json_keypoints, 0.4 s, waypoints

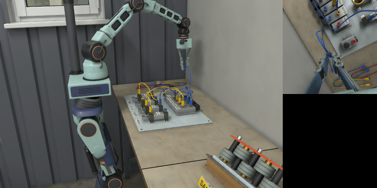R 610 148 1048, 1 -11 -99, -97 24 -4, 13. Base. Camera -3 -1430 1454, 19 92 -33, 98 -21 -3
{"arm": {"points": [608.7, 160.9, 1166.8, 626.6, 143.9, 1048.2, 594.2, 151.8, 1046.9]}, "base": [0.0, 0.0, 0.000]}

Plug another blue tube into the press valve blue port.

{"arm": {"points": [621.7, 146.5, 1134.3, 613.6, 81.7, 1033.1, 595.0, 89.1, 1031.9]}, "base": [-0.1, 0.1, 0.000]}
